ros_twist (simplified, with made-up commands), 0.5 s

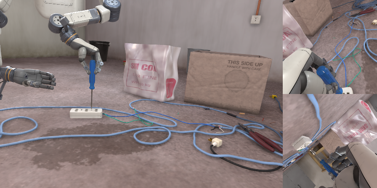R 391 -25 122, 74 67 3, -64 72 -28, 50, tips 15 14 124, 21 79 125, 4 79 125, -12 80 122, -27 82 109. L 431 163 193, 27 14 -95, 20 -98 -9, 10, tips 15 -34 123, 21 -58 126, 3 -61 124, -13 -52 122, -28 -55 109. Camera 1246 157 329, -93 25 -26, 24 97 7

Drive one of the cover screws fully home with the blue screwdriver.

right_twist: {linear: {x: 0.000, y: 0.000, z: 0.000}, angular: {x: 0.00, y: 0.00, z: 0.00}}
right_gripper: {position: 0.050}
right_thumb: {thumb_x: 0.000, thumb_y: 0.000, thumb_z: 0.000}
right_index: {index_x: 0.000, index_y: 0.000, index_z: 0.000}
right_middle: {middle_x: 0.000, middle_y: 0.000, middle_z: 0.000}
right_ring: {ring_x: 0.000, ring_y: 0.000, ring_z: 0.000}
right_little: {little_x: 0.000, little_y: 0.000, little_z: 0.000}
left_twist: {linear: {x: -0.001, y: -0.001, z: -0.014}, angular: {x: 0.00, y: 0.00, z: -0.06}}
left_gripper: {position: 0.001}
left_thumb: {thumb_x: 0.000, thumb_y: 0.000, thumb_z: 0.000}
left_index: {index_x: 0.000, index_y: 0.000, index_z: 0.000}
left_middle: {middle_x: 0.000, middle_y: 0.000, middle_z: 0.000}
left_ring: {ring_x: 0.000, ring_y: 0.000, ring_z: 0.000}
left_little: {little_x: 0.000, little_y: 0.000, little_z: 0.000}
